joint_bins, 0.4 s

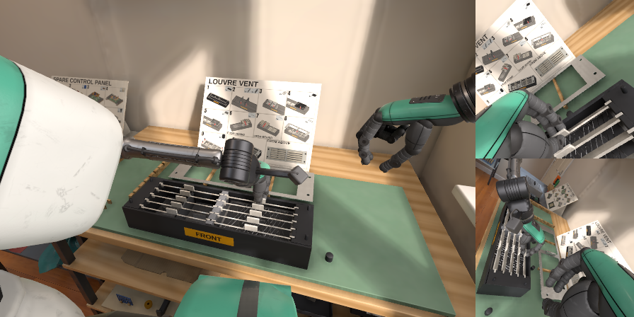R joints 108 93 -64 95 129 -88 -44, 426 -403 263, 11 15 -98, 54 82 19, 15, tips 15 32 124, 23 61 125, 6 62 125, -10 41 66, -21 39 60. L joints 111 -5 -93 87 54 -83 88, 497 -199 95, 12 -3 -99, -98 15 -13, 0, tips 16 -39 124, 24 -54 125, 7 -54 125, -10 -43 56, -22 -42 51. Torso joints 178. Base. Camera 24 -216 499, 84 12 -52, 14 -99 -1

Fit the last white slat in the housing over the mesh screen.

128 128 128 128 128 128 128 51 128 127 128 128 130 128 128 130 128 128 128 128 128 128 128 128 128 128 128 128 128 128 3 127 139 132 129 123 130 129 122 130 128 128 128 128 128 128 128 128 128 128
